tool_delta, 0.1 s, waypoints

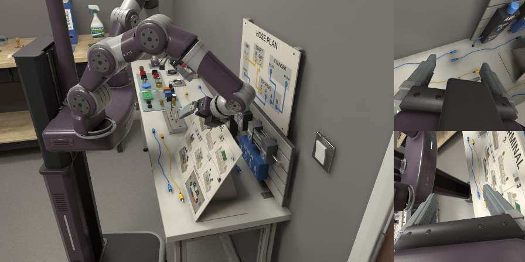R -1 510 933, -52 62 59, 84 49 23, 94. L -19 596 1547, 71 68 -19, -27 1 -96, 94. Base. Camera 847, 0 51 86, 100 0 0

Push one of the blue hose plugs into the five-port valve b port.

R511519495499500500488 L500502500500500500491 B501499500
